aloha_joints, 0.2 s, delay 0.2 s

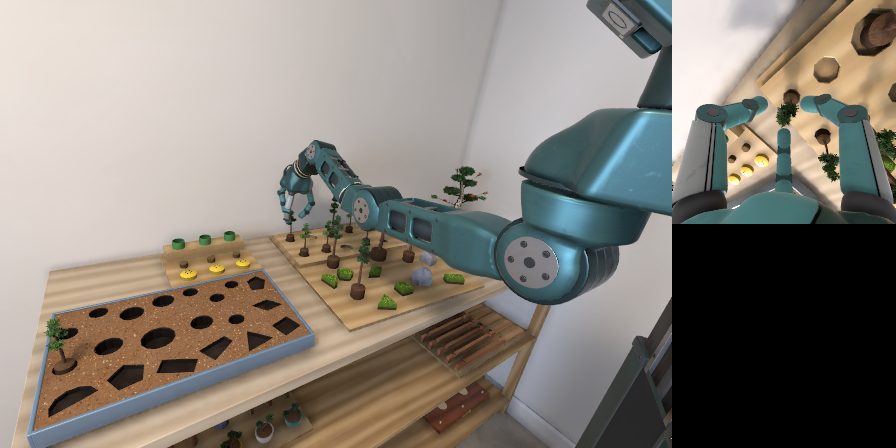R joints 26 74 37 13 -60 160, 730 -293 112, 20 -10 -97, -97 14 -21, 46, tips 0 -31 152, 27 16 152, -27 16 152. Torso joints 544. Base. Camera 131 459 477, 46 -80 -37, -84 -53 10
[0.455, 1.299, 0.643, 0.229, -1.052, 2.790, 0.31, 0.000, -0.031, 0.152, 0.027, 0.016, 0.152, -0.027, 0.016, 0.152, 0.544, 0.000, 0.000, 0.000]

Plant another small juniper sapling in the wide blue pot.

[0.455, 1.227, 0.612, 0.245, -0.952, 2.761, 0.17, 0.000, -0.022, 0.152, 0.020, 0.012, 0.152, -0.020, 0.012, 0.152, 0.544, 0.000, 0.000, 0.000]
